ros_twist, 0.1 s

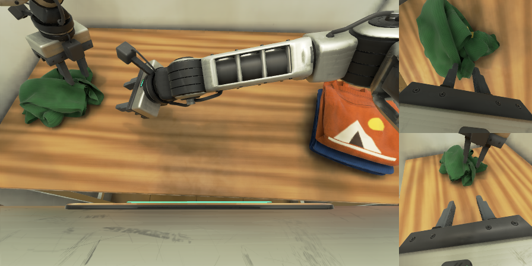R 386 181 881, 28 77 -58, 96 -21 18, 50. L 464 330 873, -9 22 -97, 83 -53 -20, 35. Base. Head 0 63. Camera 103 0 1241, 45 0 -89, 0 -100 0

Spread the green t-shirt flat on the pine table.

right_twist: {linear: {x: 0.000, y: 0.000, z: 0.000}, angular: {x: 0.00, y: 0.00, z: 0.00}}
right_gripper: {position: 0.050}
left_twist: {linear: {x: -0.001, y: 0.001, z: -0.035}, angular: {x: 0.00, y: 0.00, z: 0.00}}
left_gripper: {position: 0.035}
cmd_vel: {linear: {x: 0.000, y: 0.000}, angular: {z: 0.00}}
head: {pan: 0.00, tilt: 0.00}
